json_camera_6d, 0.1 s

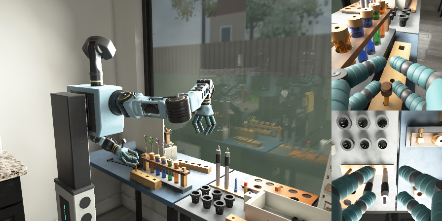R 188 101 1300, 1 98 18, -71 -12 70, 28, tips 18 -23 131, 19 22 131, -19 22 131, -19 -22 131. L -176 295 1543, 83 38 -41, -50 17 -85, 2, tips 19 11 129, 19 -8 129, -19 -14 131, -19 14 131. Base. Camera 673, -2 -98 -18
{"right": {"position": [0.188, 0.101, 1.300], "rotation": [-0.706, 0.137, -0.695, -0.708, -0.119, 0.696], "gripper": 0.028, "thumb": [0.018, -0.023, 0.131], "index": [0.019, 0.022, 0.131], "middle": [-0.019, 0.022, 0.131], "ring": [-0.019, -0.022, 0.131]}, "left": {"position": [-0.176, 0.295, 1.543], "rotation": [0.253, -0.911, -0.327, -0.497, 0.168, -0.851], "gripper": 0.002, "thumb": [0.019, 0.011, 0.129], "index": [0.019, -0.008, 0.129], "middle": [-0.019, -0.014, 0.131], "ring": [-0.019, 0.014, 0.131]}, "base": [0.000, 0.000, 0.000]}

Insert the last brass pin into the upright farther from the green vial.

{"right": {"position": [0.187, 0.101, 1.300], "rotation": [-0.706, 0.137, -0.695, -0.708, -0.118, 0.696], "gripper": 0.029, "thumb": [0.018, -0.023, 0.131], "index": [0.019, 0.022, 0.131], "middle": [-0.019, 0.022, 0.131], "ring": [-0.019, -0.023, 0.131]}, "left": {"position": [-0.176, 0.283, 1.542], "rotation": [0.178, -0.881, -0.439, -0.520, 0.295, -0.802], "gripper": 0.002, "thumb": [0.019, 0.011, 0.129], "index": [0.019, -0.008, 0.129], "middle": [-0.019, -0.007, 0.129], "ring": [-0.019, 0.008, 0.128]}, "base": [0.000, 0.000, 0.000]}
